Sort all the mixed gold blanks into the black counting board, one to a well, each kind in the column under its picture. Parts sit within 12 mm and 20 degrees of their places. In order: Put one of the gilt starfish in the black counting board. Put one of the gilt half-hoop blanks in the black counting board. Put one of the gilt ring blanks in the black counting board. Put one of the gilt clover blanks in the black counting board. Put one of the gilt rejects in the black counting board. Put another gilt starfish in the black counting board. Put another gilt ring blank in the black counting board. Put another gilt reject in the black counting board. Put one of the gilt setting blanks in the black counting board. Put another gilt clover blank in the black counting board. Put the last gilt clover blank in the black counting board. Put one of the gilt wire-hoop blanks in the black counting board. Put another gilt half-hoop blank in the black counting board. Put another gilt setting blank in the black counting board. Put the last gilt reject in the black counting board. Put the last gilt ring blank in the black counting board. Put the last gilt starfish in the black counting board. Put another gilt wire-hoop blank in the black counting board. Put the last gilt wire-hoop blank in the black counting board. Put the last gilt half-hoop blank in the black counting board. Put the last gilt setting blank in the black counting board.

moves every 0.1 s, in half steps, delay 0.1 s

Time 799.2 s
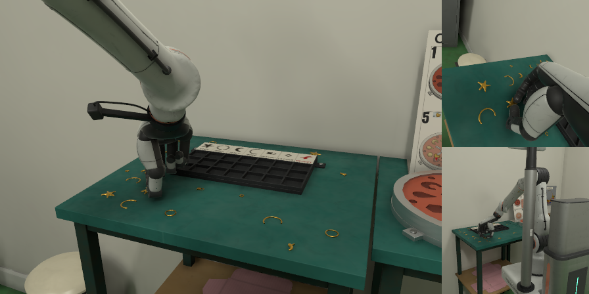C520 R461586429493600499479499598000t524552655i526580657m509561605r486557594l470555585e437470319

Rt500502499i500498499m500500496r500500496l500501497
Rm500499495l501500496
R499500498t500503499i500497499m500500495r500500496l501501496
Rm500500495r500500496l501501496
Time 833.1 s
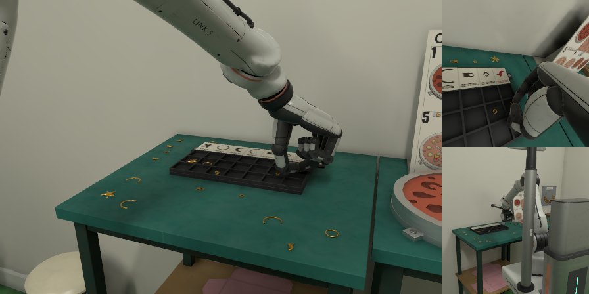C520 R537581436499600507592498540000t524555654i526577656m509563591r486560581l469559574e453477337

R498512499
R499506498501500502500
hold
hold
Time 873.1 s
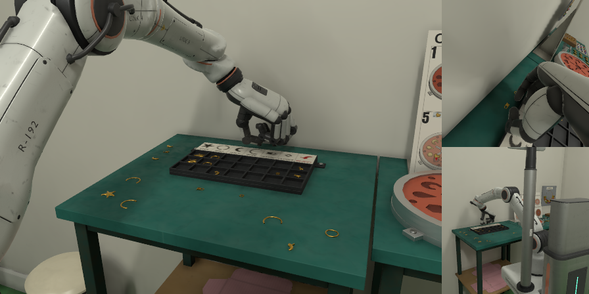C520 R525581479505598520598499480006t524546655i525587657m509561605r486557594l470556584e455499371

hold
R504500509500494500500
R509502520500492500500
R508514514i501500500
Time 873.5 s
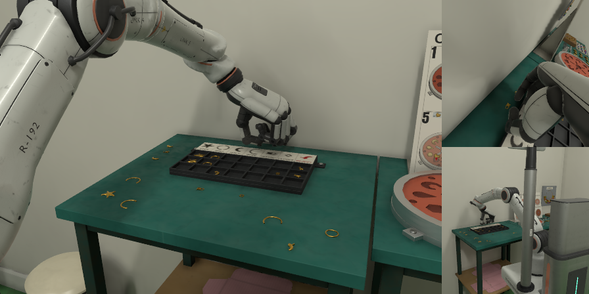C520 R526581480504598520599499483006t524546655i525587657m509561605r486557594l470555584e456501373

R503522503502498499500
R499522498
R499518498i499499500
R499512498
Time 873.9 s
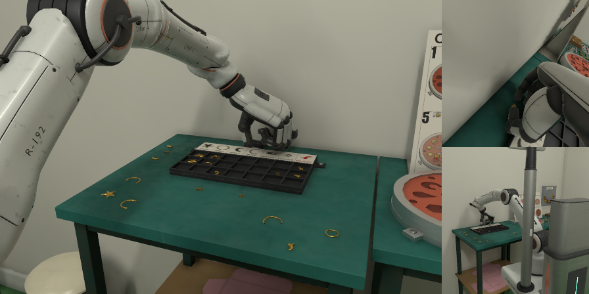C520 R526586482504598520599499484007t524546655i526587657m508562605r486557594l470555584e456502373

hold
hold
R499504496t499504500i500495500
hold
Ri501495500
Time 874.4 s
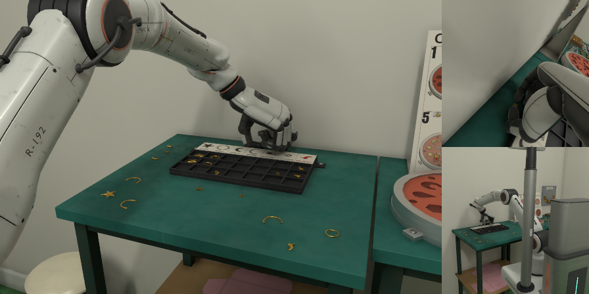C520 R526586482504598521599499484005t525547654i525586657m508561605r486557594l470555584e456502374

R501502496t500503500i501495500
Ri501495500
Rt499503500i500495500
Rt500500499i500499499r500500499
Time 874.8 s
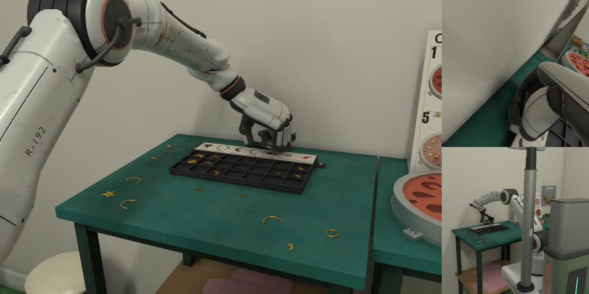C520 R526586482504598521599499484000t525551655i526581657m508561605r486557594l470555584e456502373

Rt500502498i500497497m500500497r500500496l500501497
Rt500504498i501495497m501500495l501501496
Rt500504499i501495498r500500496
R499498498m500500495r500500496l501501496
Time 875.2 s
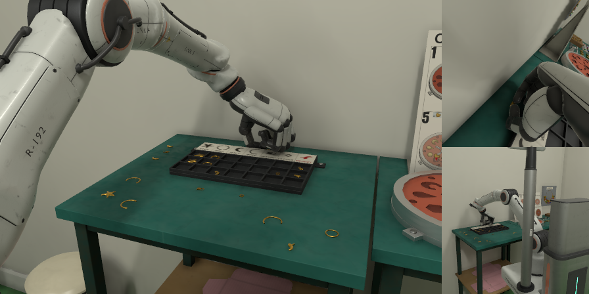C520 R526587482504598521599499484000t525553653i527577655m509561601r486557590l470556581e456502373

Rt500501500i500499500m500500496r500500496
Ri500498500m500500496r500501496l500501497
Rt500501500i500499500m500500496r500501496l500501497
Rt500502500i500498500m500500496r500501496l500501497
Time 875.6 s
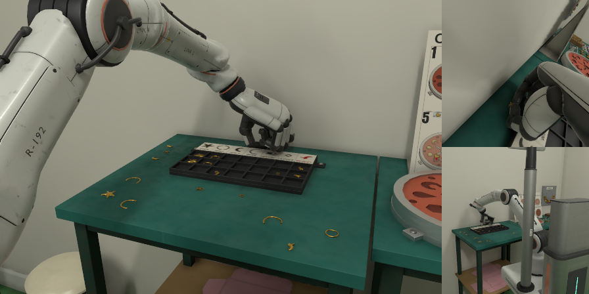C520 R526587482504598521599499484000t525555653i527575655m509562596r486557586l470558577e456502373

R499494498t500503500i500498500m500500496r500501496l500501497
R499486498m500501497l500501497
R501482498t499503499i500497499m500501497r499502498
Rt500503499m500502498r499502498
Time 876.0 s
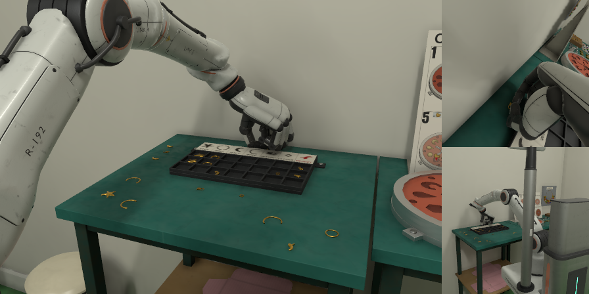C520 R526585482504598521599499484000t525556653i527574655m509562591r486558581l469559573e456501373

Rm500502498
Rt500503499m500501499r500502499
R499498498
R499494498
R499484498t500499500i500502500m500498504r500499502l501499502
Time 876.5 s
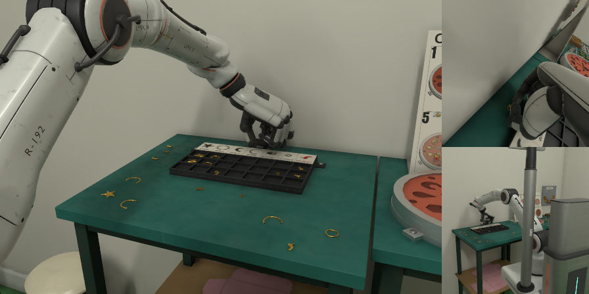C520 R526585482504598521599499484000t525556653i527574655m509564589r486561580l469559572e456501373

R498476494t500493501i499509501m500499506r500497509l502497507
R495480483t499490502i498512502m499499514r500497512l501497508
R494490477t500492501m499499512r500498509
R496496485i499505500r500499506
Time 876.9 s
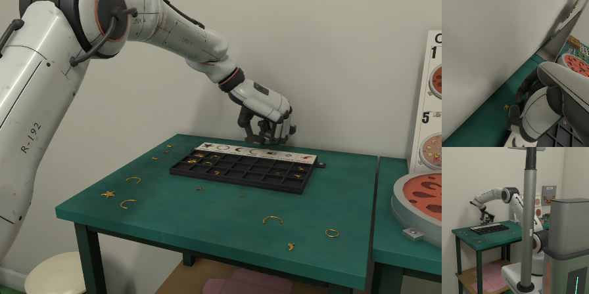C520 R526581480504598521599499484003t524549655i525584657m509562600r486558590l470556580e455499371

Rt500499500m500500503l500500502
Rm500501502l500500503
hold
R501498504498496501500l501500502
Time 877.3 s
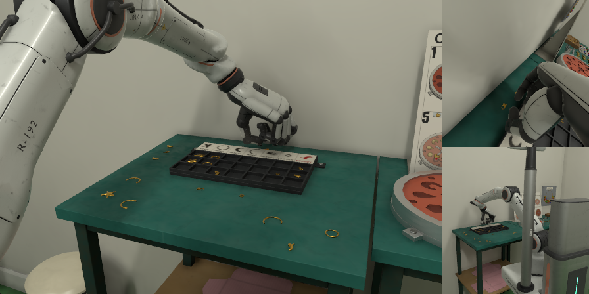C520 R525581479504598521599499484006t524547655i525587657m509562605r486557594l469556583e455498370

R502498524490482501500
R503504536486474502500i500499500
R502516524
R501524504
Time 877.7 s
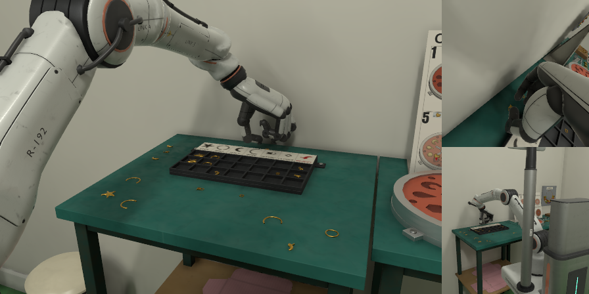C520 R526582484501599514600499497006t524547655i525587657m509562605r486557594l470556584e457503374

R499522498502498499500
R499518498
hold
hold
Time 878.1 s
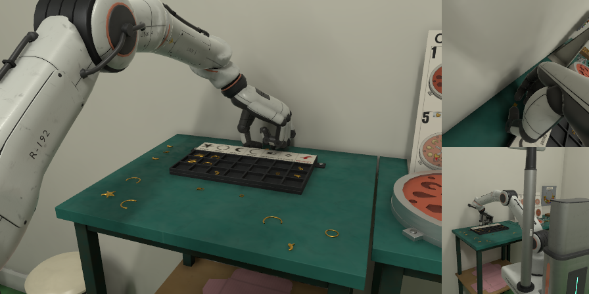C520 R525586484501599514600499498006t524547654i525587657m509562605r486557594l470556584e457504375

Rt500503500i500496500
Rt500504500i500495500
hold
R501504498t500503500i501495500
Ri501495500
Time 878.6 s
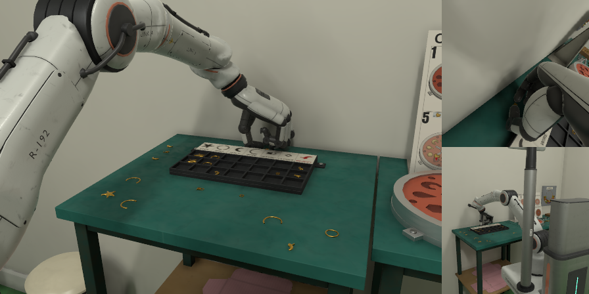C520 R526587484501599514600499498001t524551654i525583657m509562605r486557594l470556584e457504375

R499502498t500502500
Rt500503500i500495500
Ri500495500
Rt500503500
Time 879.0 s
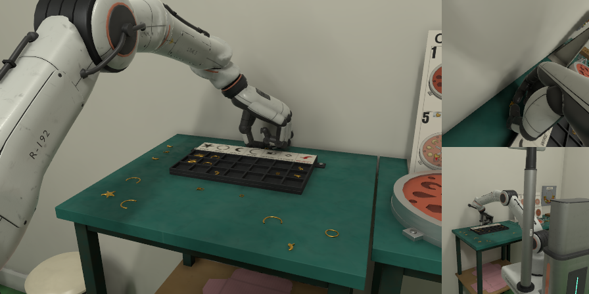C520 R526587484501599514600499498000t524554654i526577657m509562605r486557594l470556584e457504375

R499504496t500499500i500499500
Rt500501500i500498499m500500499r500500499
Rt501503499i501496498m500500496r500500496l500500497
R499502496t501504498m500499495l501500496
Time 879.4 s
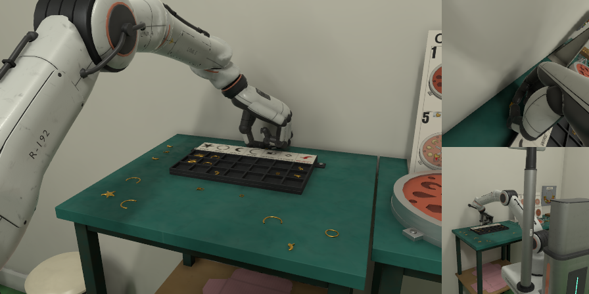C520 R526587484501599514600499498000t524554654i526577656m509562605r486557594l470556584e457504375

Rt501505498i501495497m500500495r500500496
Rm500500495r500500496l501501496
Rm500500496r500500496
Rm500500496r500500496l500501497
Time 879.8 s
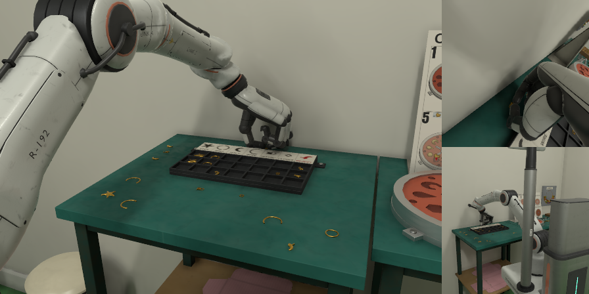C520 R526587484501599514600499498000t525554654i526577656m509562597r486557587l470557578e457504375

R499496498i501495498m500500496r500501496l500501497
R499490498
R499486498m500500496r499501496l500501497
R499488498t500503499i500496498m500501496l500501497
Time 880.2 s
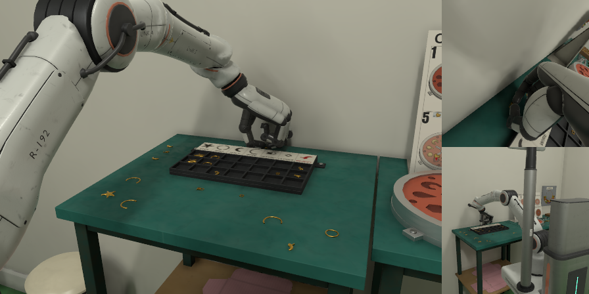C520 R526585484501599514600499498000t525554654i527577657m509562593r486558583l470558575e457504375

Rt500502500i500498499m500502498r499502498l500501499
Rt500502499m500501502r500502501l500500501
Rm500500504r500501502l501499503
R499494498m500499504r500500503
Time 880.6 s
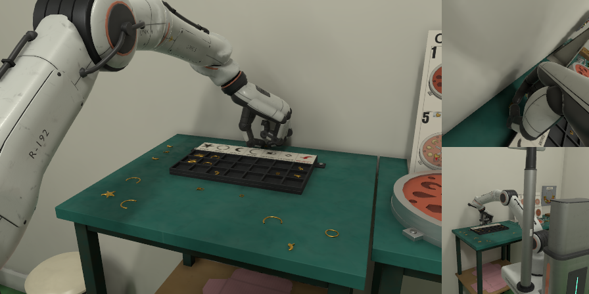C520 R526585484501599514600499498000t524554655i526577657m509563592r486559582l469559574e457504375

R499482498i500497499l501499502
R500472492500498500500
R501480471498492501500
R501494448498484501500
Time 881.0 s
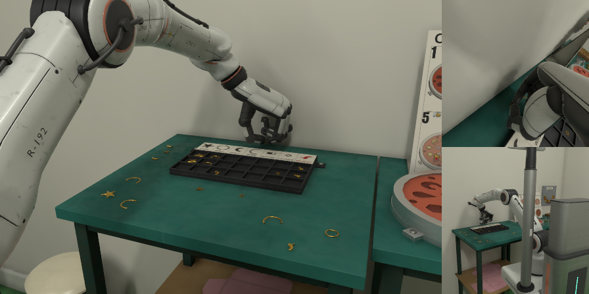C520 R525581483501599514600499499000t524554654i526577657m509562595r486559585l470557577e457503374

R498498422498478501500t500503499i501497498m500500501
R496496404498474501500i501496498
R486496398496472499500t500504498m500501499r500501498l500500499
R475498397496470499500i501495497m500501497r500501497l500501498
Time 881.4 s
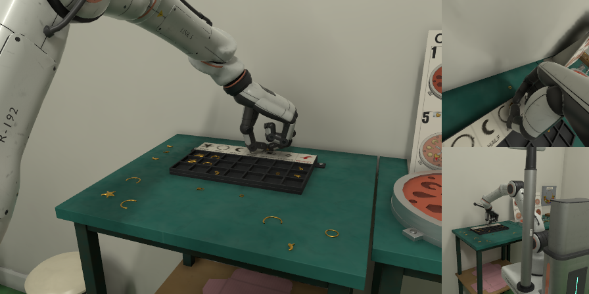C520 R524581463499599511598499520000t524554654i526577657m509562595r486559584l470557577e453485355

R471498411496468499500t501505498m500501496r500501497l500501497
R475498428494470502500m500501496r499501497
R480500447494474502500l500501498
R486500462496480501500r500501498
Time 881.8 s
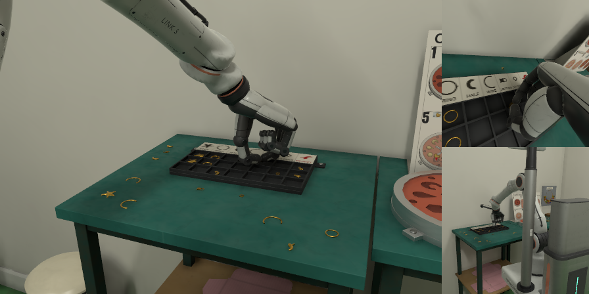C520 R518581447498600508591498541000t524554655i527576657m509564590r485560581l469559573e448476339

R492504477498488501500
R497512490498496501500
R499512498m500500499
Rt500503498i500497498
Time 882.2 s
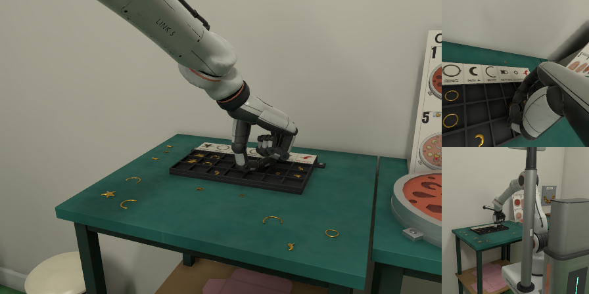C520 R517583445498600507589499546000t524554654i527577657m509564590r486561580l469559573e448476337

Rt500503499m500499502r500500501l501499501
Rm500499503r500499502l501499502
hold
R499498498t500501499i500499499m500501499r500500499l500501500
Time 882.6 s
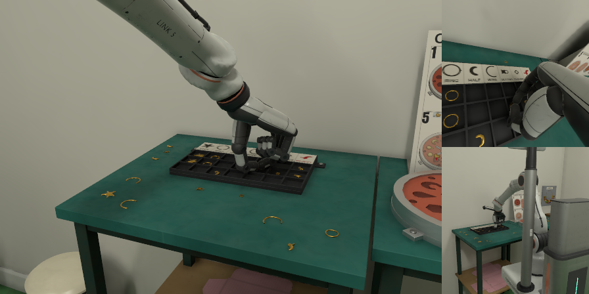C520 R517583445497600507589499546000t524554654i526577657m509563592r486560582l469558574e448476338

R499496498t500499500i500501500m500501498r500501498l500501499
R499494498
Rt500497500i500502500m500500499l500500499
R501494498t500494500i499507500m500498505r500499502l501498503
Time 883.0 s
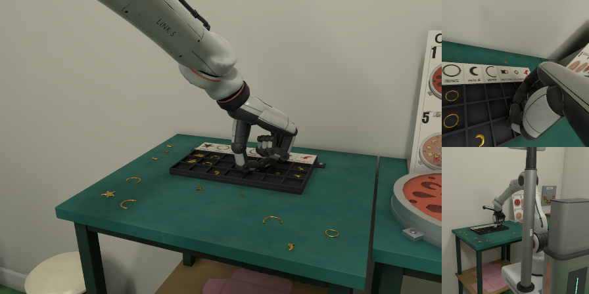C520 R517583445497600507589499546000t524554654i526578657m509564590r486560580l469559573e448476337

Rt500496501m500499505r500497509l500499505
Rm500498511l501498507
Rm500497506r499499504l500499503
Rt500501500i500499500m500498506r500500503l500500502
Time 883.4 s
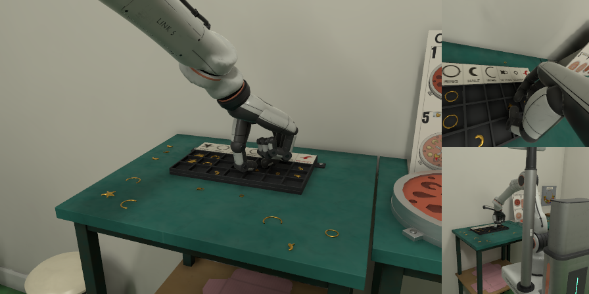C520 R517582444497600507589499546002t524549655i525585657m509561600r486558589l469557579e448476337

R499494498m499500503r500500503l500500502
R499486498
R510482516502510499500m500501503r500500503l501500502
R527484539504524501500r500500503l501500502
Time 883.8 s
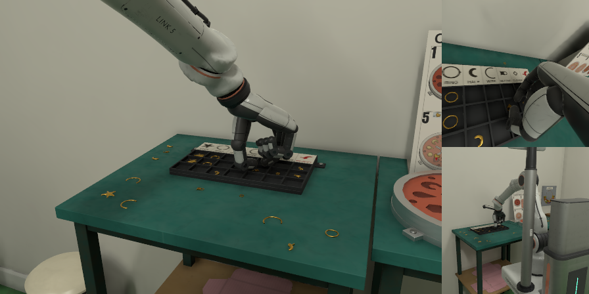C520 R518580446498600508590499543001t524550655i525584657m509560603r486557592l469557582e448476338

R543492563505540503500m500501502
R557496582507552502500m500501502l500499502
R555500585508554500500l500499501
R552500580508556498500
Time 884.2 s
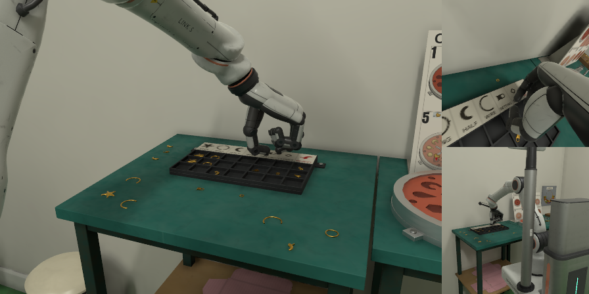C520 R528579460498599512599500515001t524550655i525584657m509561605r486557594l469556584e453482350

R542502566508550498500l501499501
R531510550508538498500
R520512528505522497500
R507506511501508498500
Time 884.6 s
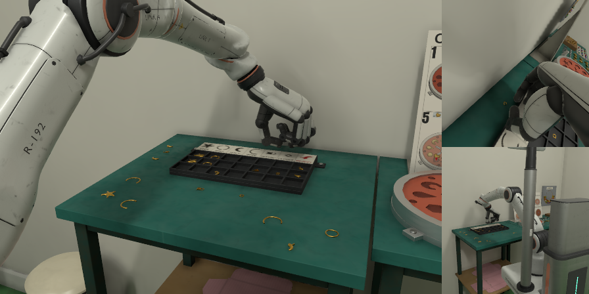C520 R536581473503599517598500482001t524550655i525584657m509561605r486557594l470555585e460498369

R500498500
hold
hold
R503500505
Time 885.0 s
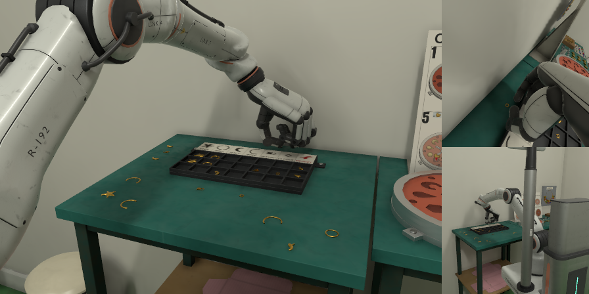C520 R537581474504599517598499480001t524550655i525584657m509561605r486557594l470555585e460501371

R510500516502498499500
R510510516
R504520507500498500500
R500524500
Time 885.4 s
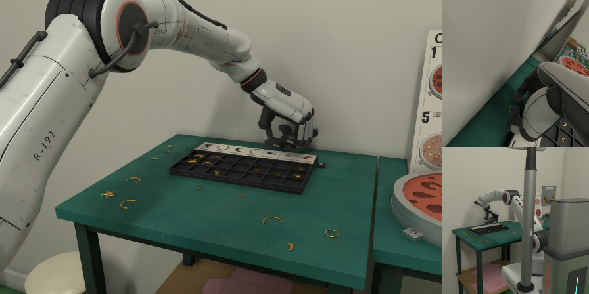C520 R538583477504598517598499481001t524550655i525584657m509561605r486557594l470555585e461504373

R499522496
R501514496
hold
R499504498
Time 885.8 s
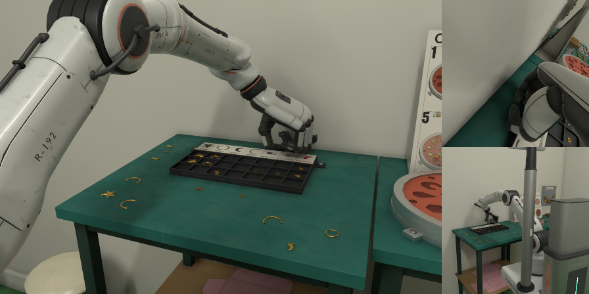C520 R538586477504598517598499482001t524550654i525583657m509561605r486557594l470555585e461504373

hold
Ri500499500
Rt500504500i500495500
hold
Ri500495500
R499502496t500503500i500495500
hold
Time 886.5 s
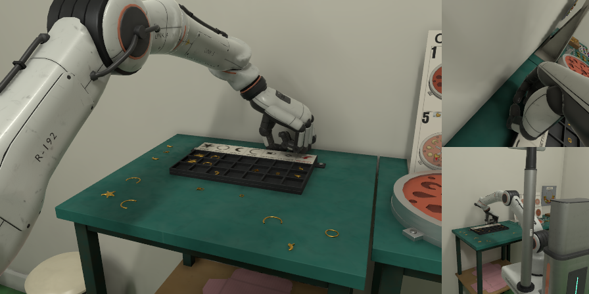C520 R538587477504598517598499482000t524554654i526578657m509561605r486557594l470555585e461505374

Rt500503500i500496500
Rt500500499i500499499m499501500r500500499
Rt501502499i501497498m500500496r500500496l500501497
R499504498m500499495l501500496
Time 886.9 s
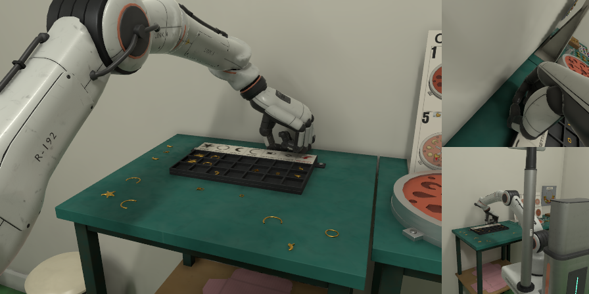C520 R538587477504598517598499482000t524555654i526577657m509562605r486557594l470555585e461505374

Rm500500495r500500496l501501496
Rm500500495r500500496l501501496
hold
R499498498i500497499m500500496r499500496l500501497
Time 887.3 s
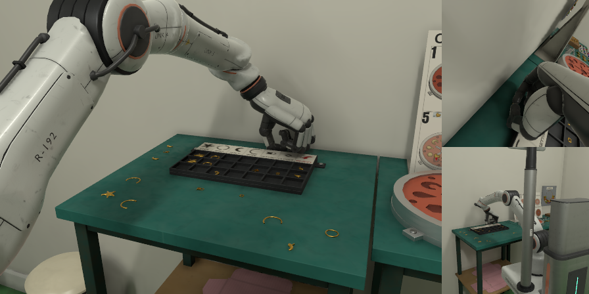C520 R538587477504598517598499482000t525555654i527577656m509562598r486557588l470557579e461505374

R499494498m500500496r499501496l500501497
R499488498
R499486498t500503499m500501497r500502498l500501498
Rm500501499
